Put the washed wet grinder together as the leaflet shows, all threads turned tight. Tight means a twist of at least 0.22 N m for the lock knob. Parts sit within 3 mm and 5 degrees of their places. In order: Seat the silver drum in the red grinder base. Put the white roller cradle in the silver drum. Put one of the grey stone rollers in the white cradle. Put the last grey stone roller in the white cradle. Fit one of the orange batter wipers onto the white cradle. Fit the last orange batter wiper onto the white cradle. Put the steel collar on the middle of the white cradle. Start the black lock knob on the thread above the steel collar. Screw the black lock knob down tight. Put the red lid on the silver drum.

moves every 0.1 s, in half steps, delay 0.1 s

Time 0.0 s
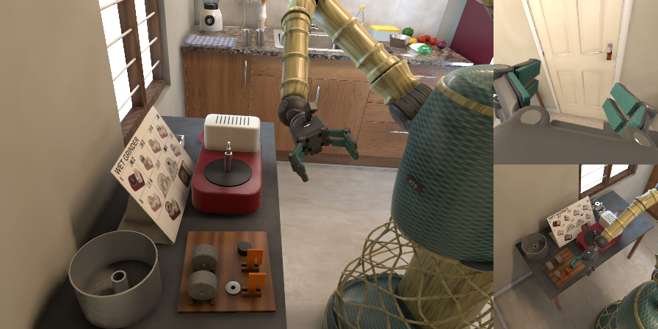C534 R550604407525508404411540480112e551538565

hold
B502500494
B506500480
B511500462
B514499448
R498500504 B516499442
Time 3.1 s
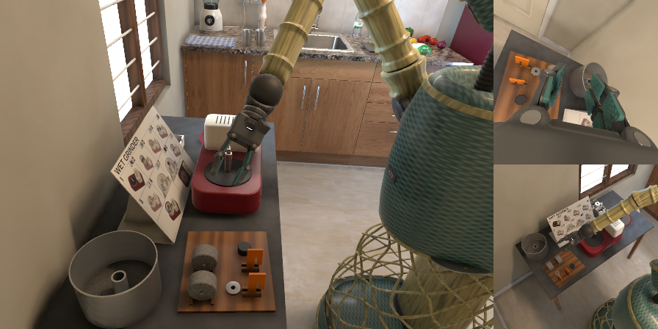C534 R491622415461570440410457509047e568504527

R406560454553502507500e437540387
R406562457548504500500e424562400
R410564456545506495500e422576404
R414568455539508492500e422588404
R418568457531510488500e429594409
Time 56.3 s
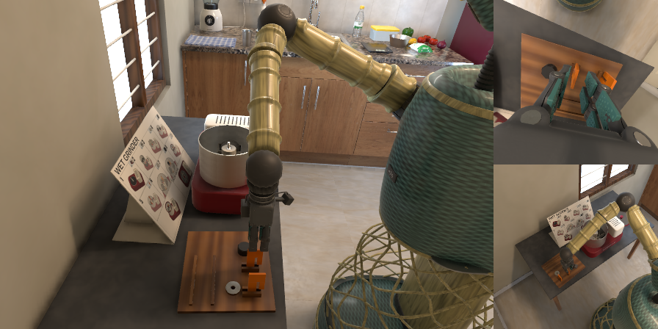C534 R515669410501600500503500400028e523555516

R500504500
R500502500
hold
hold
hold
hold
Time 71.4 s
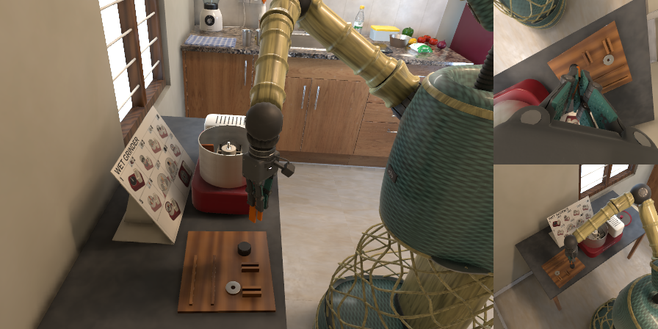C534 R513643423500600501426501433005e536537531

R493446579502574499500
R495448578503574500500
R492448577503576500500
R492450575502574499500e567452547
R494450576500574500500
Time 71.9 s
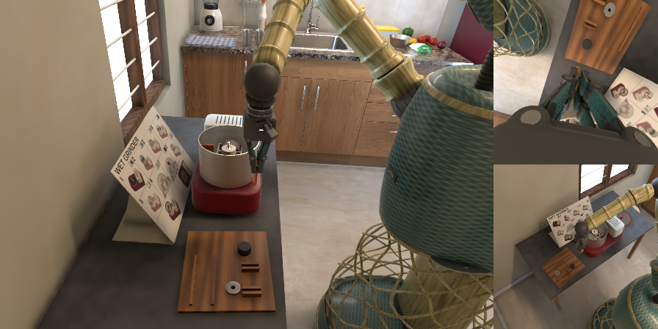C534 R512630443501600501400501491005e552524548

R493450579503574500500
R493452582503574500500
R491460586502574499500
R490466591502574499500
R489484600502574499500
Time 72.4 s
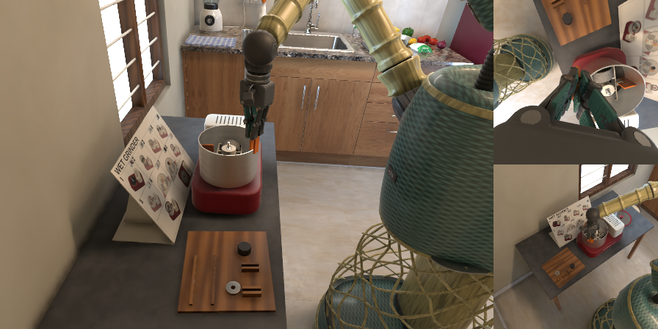C534 R510615468501600500424501564005e572514561

R490506601503572500500e559482533
R492544587503568500500e536486517
R493574566503562500500e510494500
R494590541502552499500e488498484
R499588521502542499500
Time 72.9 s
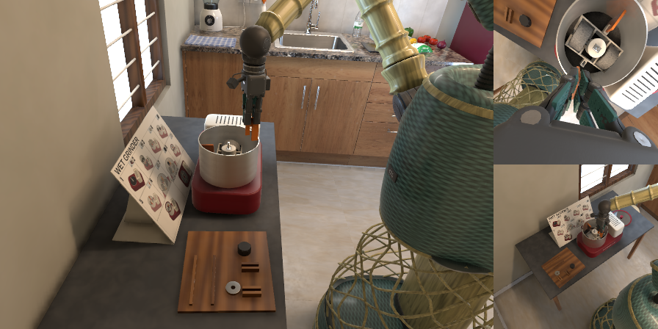C534 R508622492501600500480501598005e583511569

R501568507503528500500
R501546502501516502500
R500528500
R500514500
R500506500500500500500
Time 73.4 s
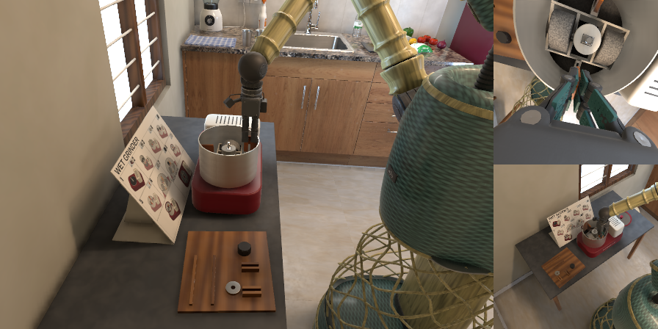C534 R508639495501600500504500600005e578511564

R500502497
hold
hold
hold
R500502500
R502506499500502503500
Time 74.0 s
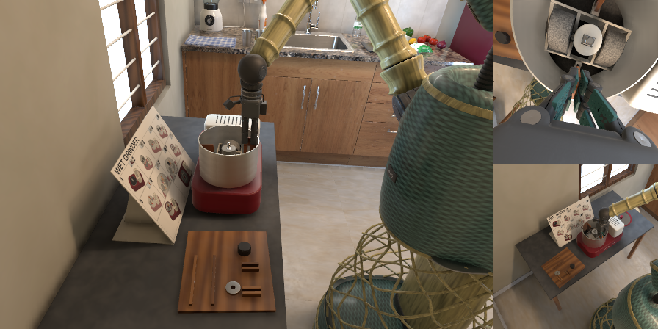C534 R508640495501600500504500600005e577512563

R502510499
R502510499500500503500
R500510500
R501510502
R502512499
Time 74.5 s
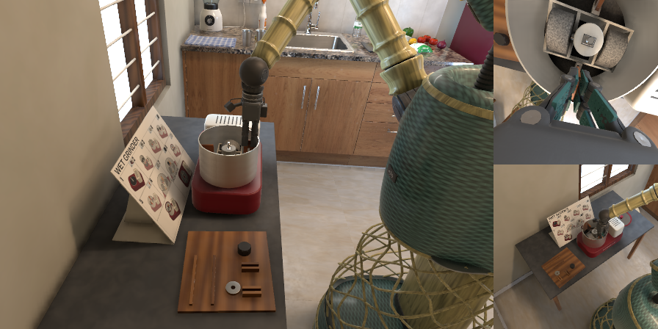C534 R508642495500600500505500600005e576512563

R502512499
R502510499
R500510500
R501512502
R501512502
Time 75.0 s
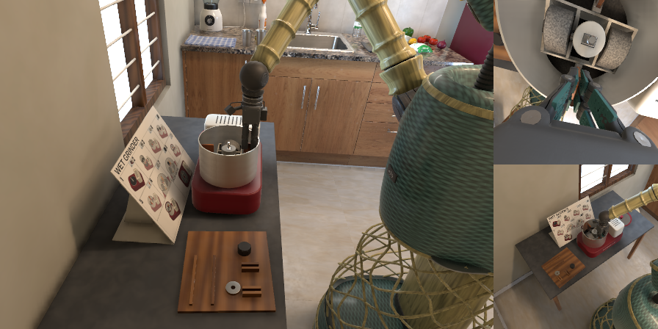C534 R508645495499600500504500600005e575512562

R500510500
R500510500
R500510500
R500508500
hold
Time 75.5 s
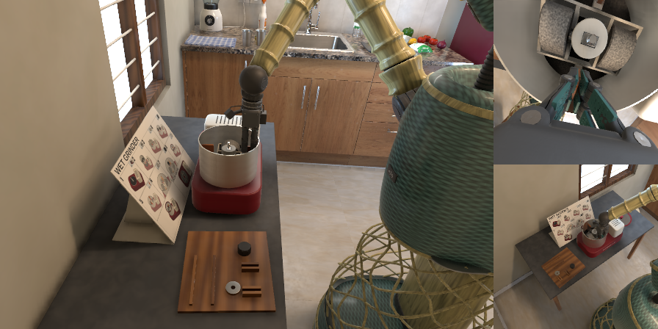C534 R508648496499600500504500600005e573514561

hold
hold
R502500499500502500510
hold
R502500499500500500500
R500500500
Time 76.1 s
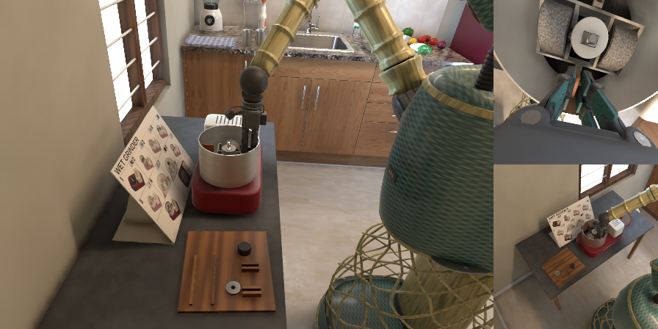C534 R508649496499600500505500600016e573513561

R500492500
R500470500
R500444497
R500418490500500503500
R498410471499502508507e551464493
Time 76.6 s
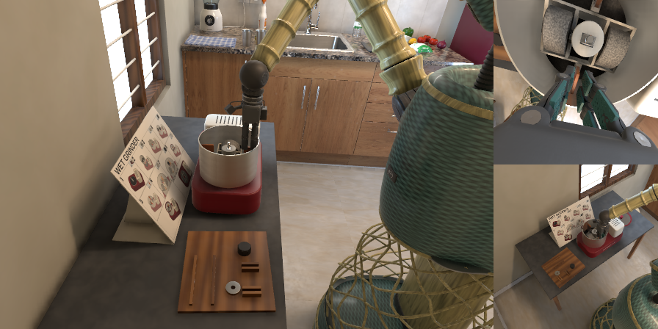C534 R508642495499600500505500600016e577512563

R495424438498504520500e544452458
R492452405494506528516e530446428
R491492388489506531500
R490524383486508531510
R494546388486508518500
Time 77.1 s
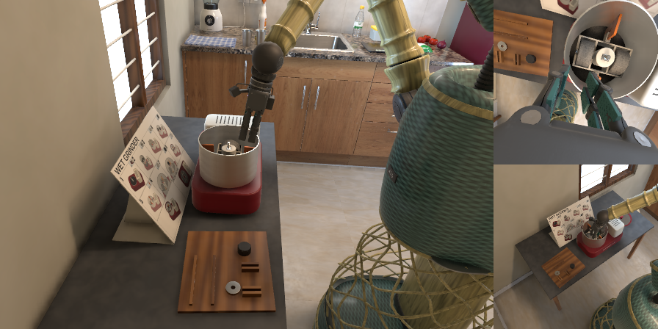C534 R506627477479598496508506599032e585500549

R493556391488506507510
R493566394488508501500
R494568398489508499505e449512373
R495566397490508497500
R495566397490508497500
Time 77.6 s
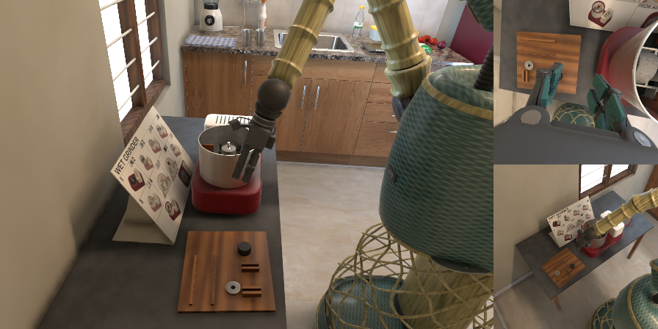C534 R503642447471595488515517597058e574497513

R494570398490508497500
R494570401490508497500
R494570398490508497500
R494570401495506494500
R494574405505506483500e428580447
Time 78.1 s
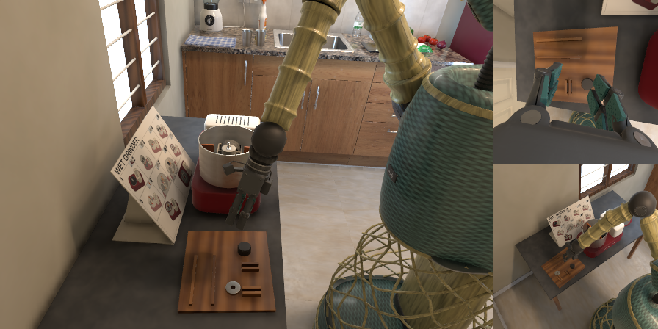C534 R501660419472595483523524594057e562507482

R495576412512506473500e405600476
R496576420518506468500
R496572430521506468500
R501564449516504478500e434600478
R501548472507502489500e454572496
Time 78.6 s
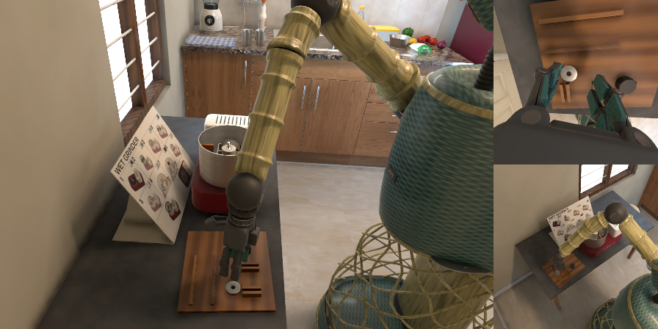C534 R500681396495600497533505594057e539535471

R500528490e472542507
R500516500e484522512
R500508500e488514514
Re490510513
hold
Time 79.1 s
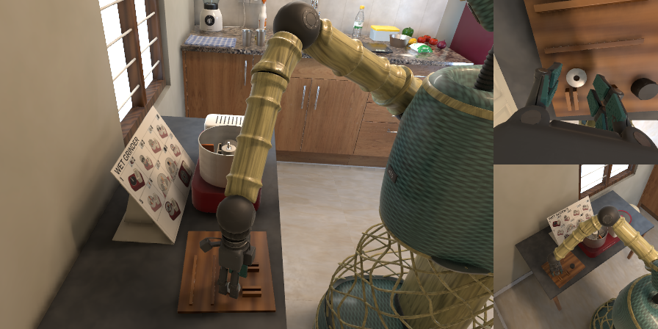C534 R500689392500600500534500594057e531547473

R500500500
hold
hold
R500510503
R500522503
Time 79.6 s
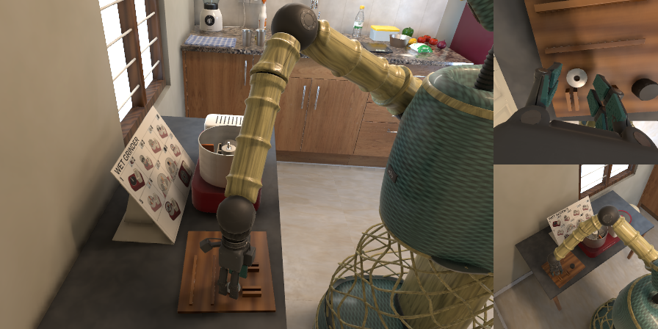C534 R500689392500600500534500594057e531547473

R498522501
R500516500
hold
hold
R500500500500500500477
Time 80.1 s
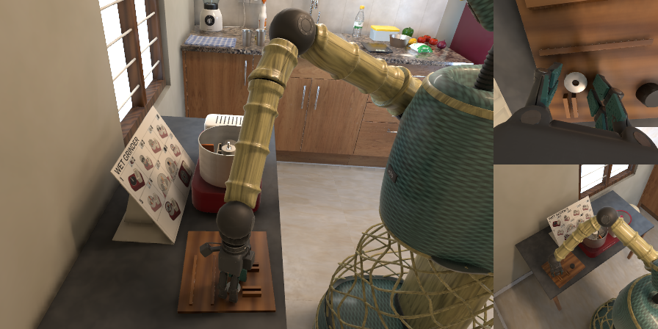C534 R499693393500600500534500594057e530550472

hold
hold
hold
hold
hold
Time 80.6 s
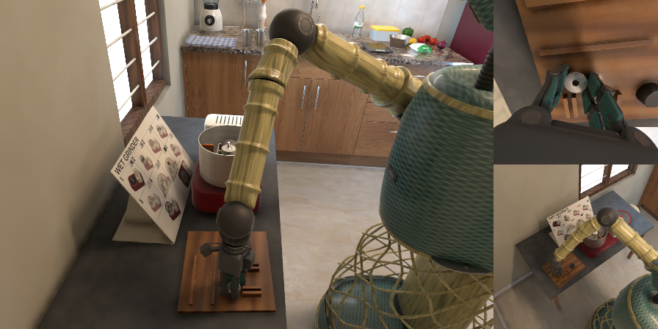C534 R499693393500600500534500594037e529550472

R500478500
R501452502
R501424507
R498404514
R497394522
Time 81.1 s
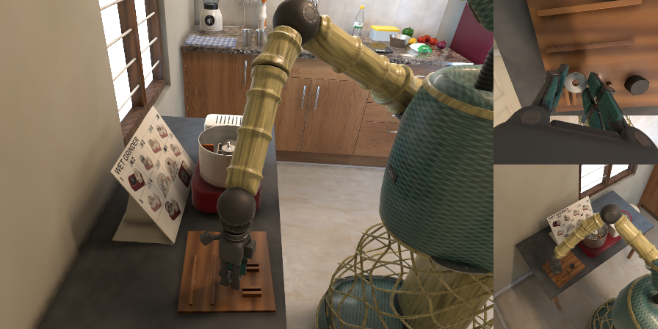C534 R499681394500600500534500594037e532544476

R496394534e528438559
R496400546e531440565
R493406559
R493416572
R493424582
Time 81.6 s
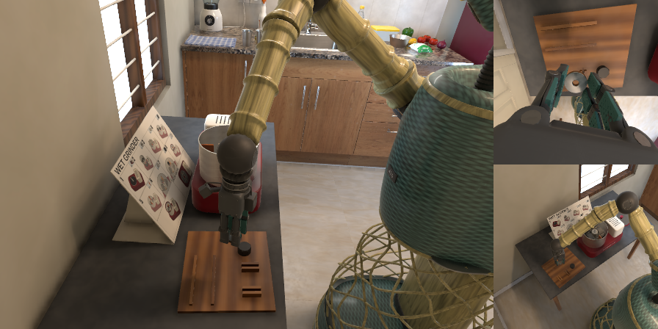C534 R498656404500600500534501594037e540528493

R492436587
R490444594
R489454600
R489460605e533480591
R489468605
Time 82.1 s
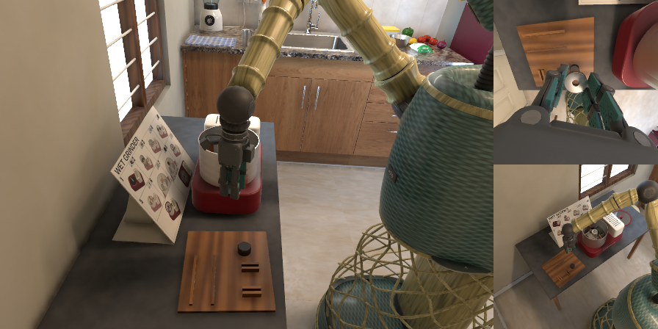C534 R496638431500600499534501594037e548519519

R490474607
R488478608
R488482611
R489482610
R489484610
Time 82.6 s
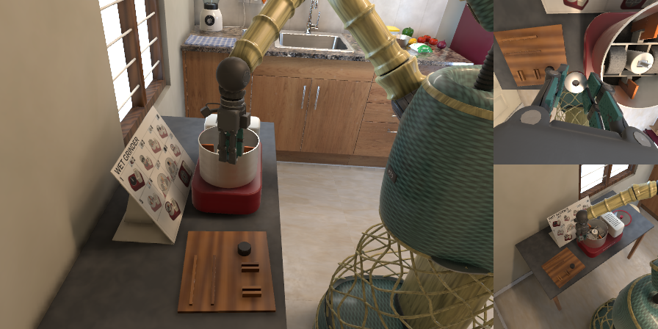C534 R494631461500600499534501594037e557518544

R488490611
R488496608
R489510600
R491522583
R493532553e508512529
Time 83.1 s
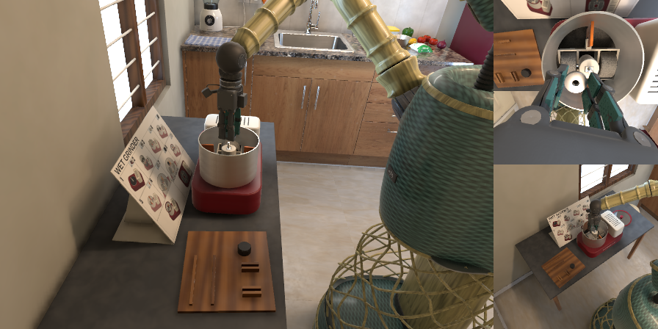C534 R491631490500600499534501594037e567522567

R497534528
R499526508
R500514500
R502506499
R500504500
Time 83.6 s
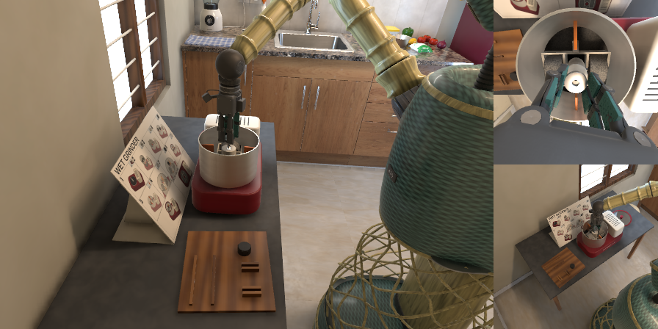C534 R491638496500600500534500594037e567525571

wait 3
R502498499
hold
hold
R500498497
hold
hold
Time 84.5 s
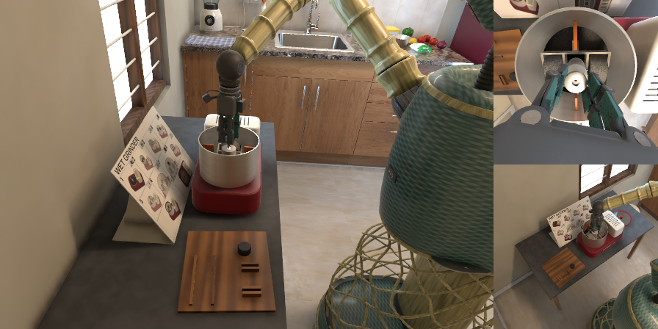C534 R491638496500600500534500594037e567525571

hold
R502502499
R502506499
R500510500498500501500
R500512500
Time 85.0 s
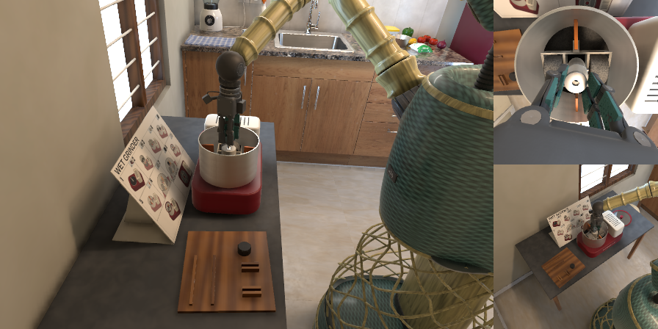C534 R491639496500600500534500594037e566525571

R502510499
R502510499
R502510499
R502510499
R500510497
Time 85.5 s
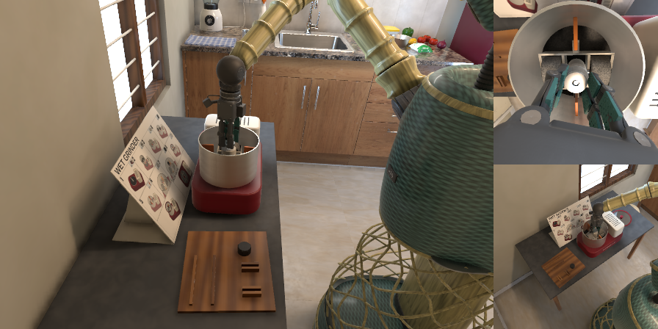C534 R491642496500600499534501594037e566526571

R499510498
R502510499
R502510499
R502506499
hold
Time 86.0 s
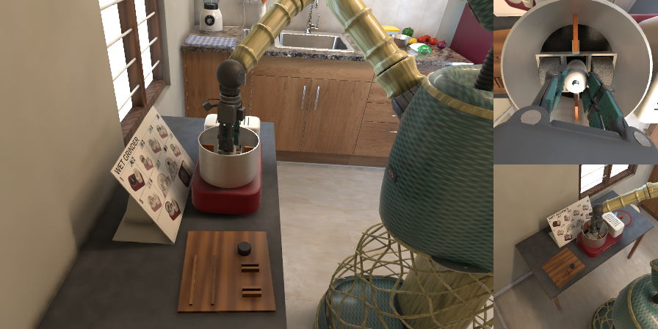C534 R491645496500600499534501594037e564527571

hold
R500500500500500500512
hold
hold
hold
R500494497
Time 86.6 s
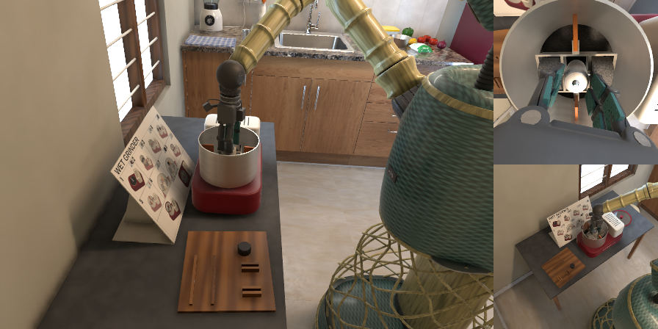C534 R491645496500600499534501594049e564527571

R501472494500498500500
R503450485500492503500
R513440452500478516503
R519444417501464530505
R523458393500452538500
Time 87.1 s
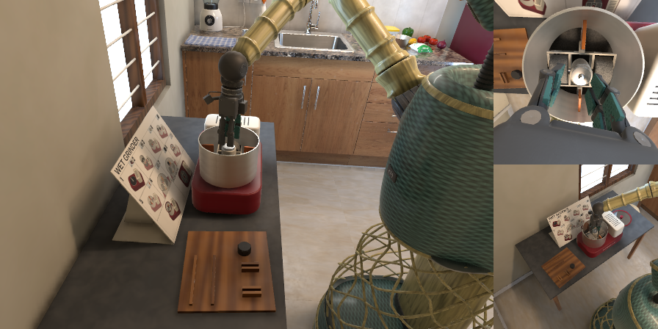C534 R491638493497600499529502596049e568523570

R526476383500444538504
R527488385502438529500
R528498384508432517500
R528512384513430510503
R525528386513428507504
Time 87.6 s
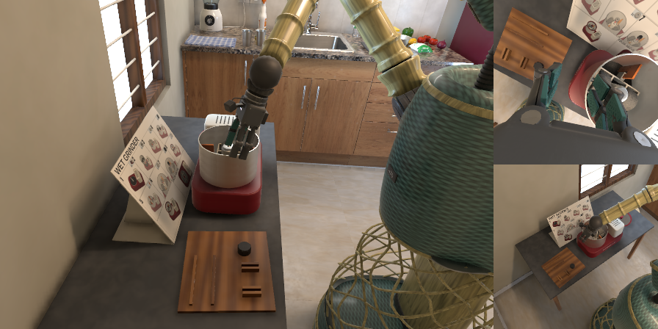C534 R498630460470595491471500596058e567515556

R524550395516426508500
R523570409516426508500
R519590424516428508500
R514602440516430508500e433548431
R511614459520434500500e429562436
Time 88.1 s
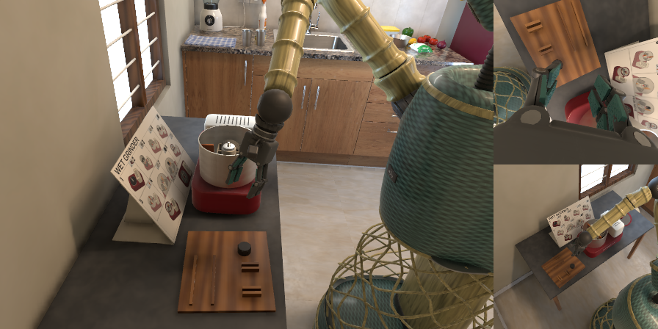C534 R504645434471595486418483554062e549522537

R508616471521440488500e425582450
R504614482525448473500e421602460
R505604491527456466500e424610465
R506582495519468472500e445590472
R503560498509480485500e467560480
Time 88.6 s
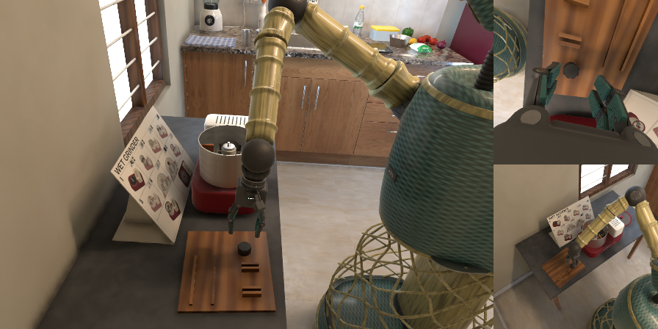C534 R506675426494600496400494501062e529546523

R502536499503490495500
R500520500
R500510500
hold
hold
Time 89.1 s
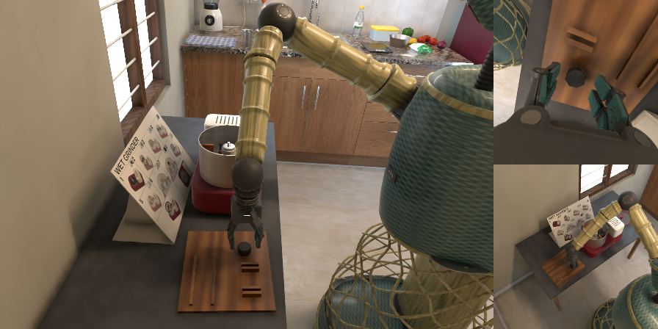C534 R507685426501600500400501491062e524555520

R500500500
hold
hold
R498500501
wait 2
R502504499
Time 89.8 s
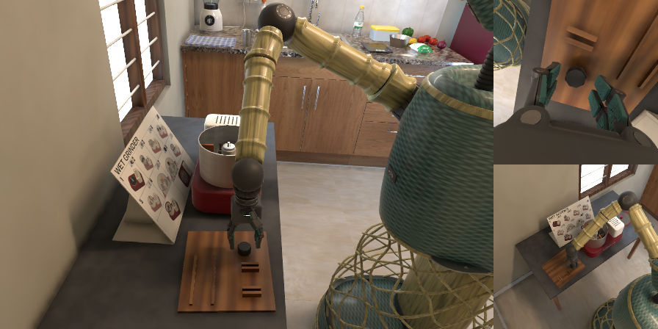C534 R506686426501600500400501491062e524555520

R500518500
R498532501
R498534501
R501526502
R501512502
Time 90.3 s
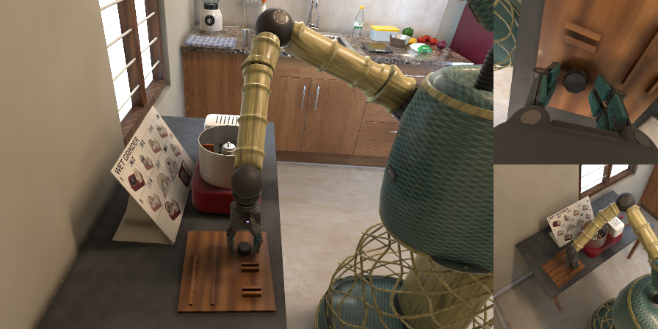C534 R506692426501600500400501491062e522558519

R500504500
hold
R500500500500498500474
R500498500
hold
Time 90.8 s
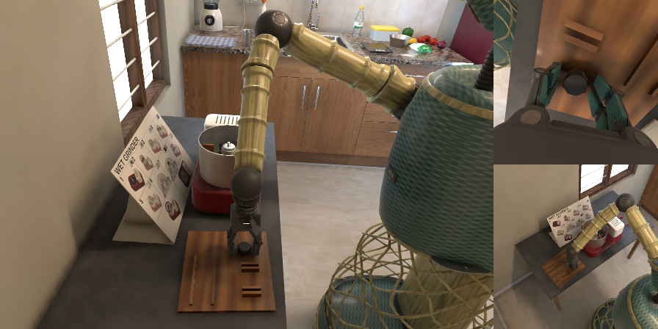C534 R506693426501600500400501490052e522559518

hold
hold
hold
R502500499500500500496
hold
hold
R500500500
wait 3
R500478500
R500452500
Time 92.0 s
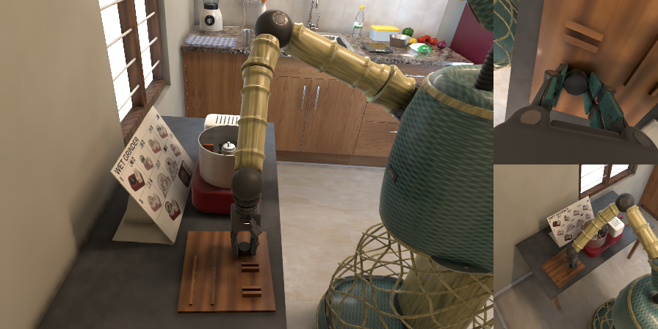C534 R506693426501600500400501490039e522559518

R500424503500490500500
R498402507500478500500
R496390511500462500500
R496390518500450500500
R495392527502438499500
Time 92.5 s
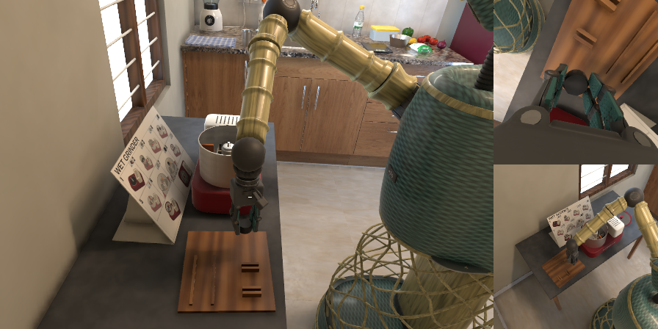C534 R506668428500600500405500469039e528550528

R492394535502430499500
R489404541500428500500e529486569
R487410551500424500500
R485424562500424500500
R481438573500426500500
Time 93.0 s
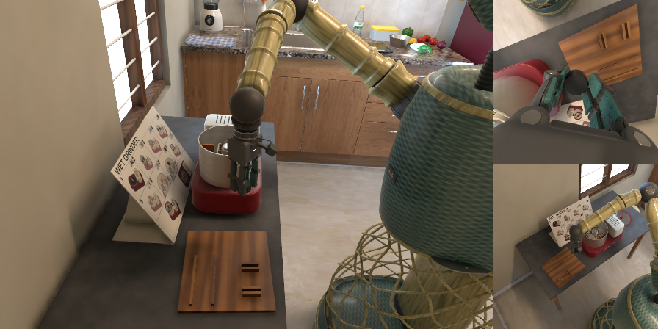C534 R503641440500600500446500416039e536545547

R478452583500426500500
R479464590502424499500
R477480594503424500500
R474488599501424502500
R473494605500428500500
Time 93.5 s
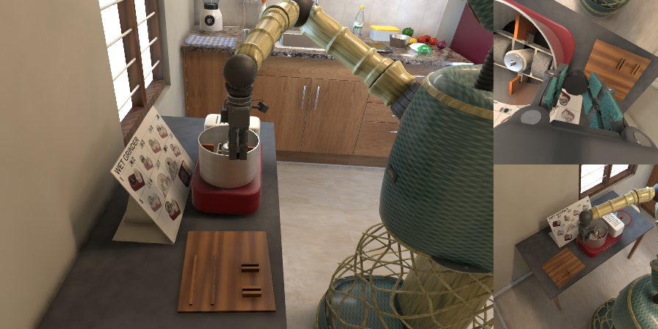C534 R498630464500600500515500401039e544553571

R474498609502432499500
R476508605503440500500
R477516594501450502500
R482526568501462502500
R489532541503476500500
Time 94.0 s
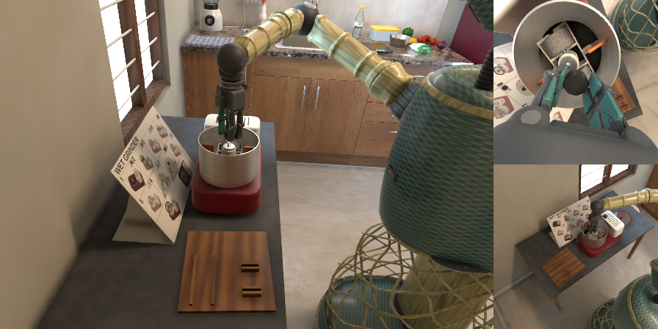C534 R491632492501600500565500424039e555564592

R495530517503488500500
R500518503
R502508499
R500504497
hold
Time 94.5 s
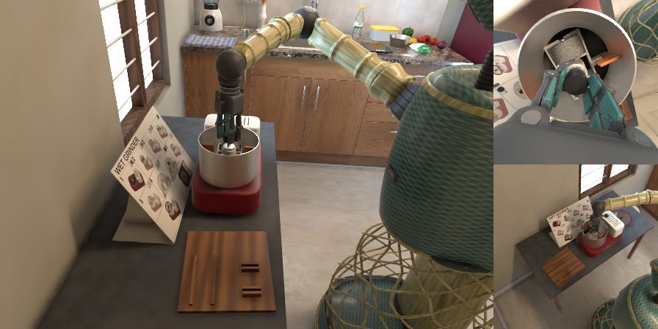C534 R491638496500600501571501430039e557568595

hold
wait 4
R500498497
hold
hold
hold
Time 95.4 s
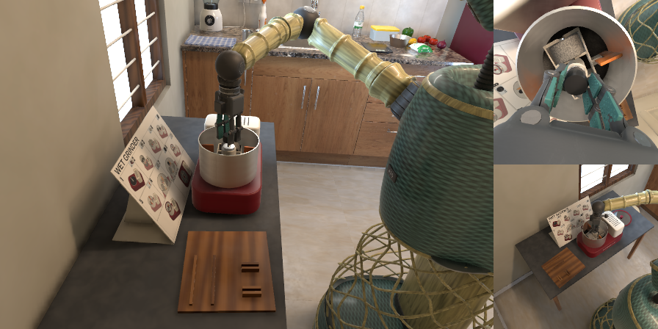C534 R490638495500600501571501430039e557568595

R500502500
R502506499
R500510497
R500510497
R500510497
R502510499
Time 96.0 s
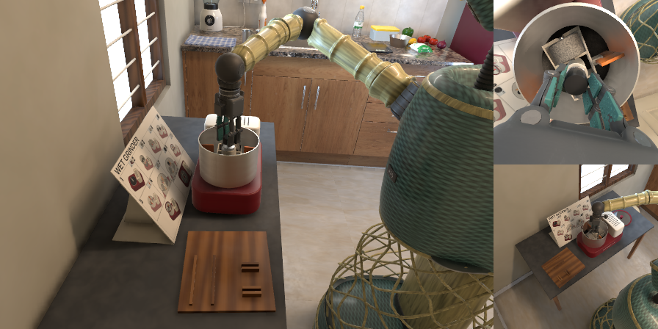C534 R490640495500600501571501430039e556569595

R502512499
R499498498
R500490497
hold
hold
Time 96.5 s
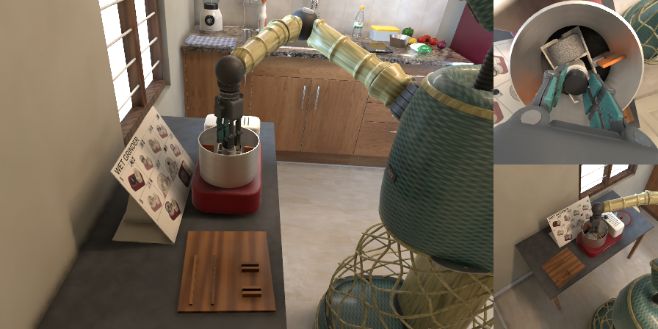C534 R491642495501600501571500430039e556569595

hold
hold
hold
R500504497
R500506497
hold
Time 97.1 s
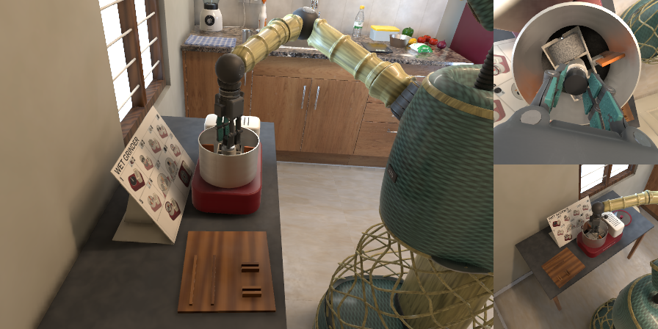C534 R490640495500600501571501430039e556569594

hold
R500510497
R502514499
R502518499
R500514500
R500500497500500500500
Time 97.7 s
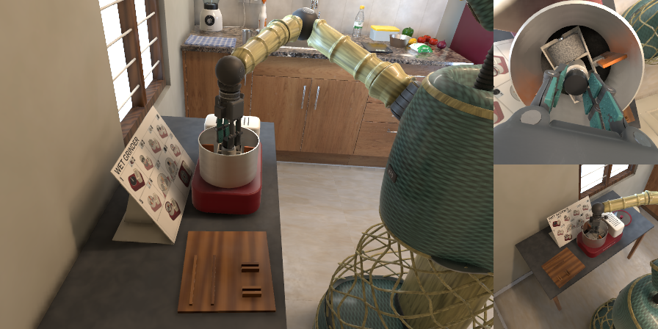C534 R491642495500600502571501430039e556569595

hold
hold
hold
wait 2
R500500497498542501500
R500500497498584501500
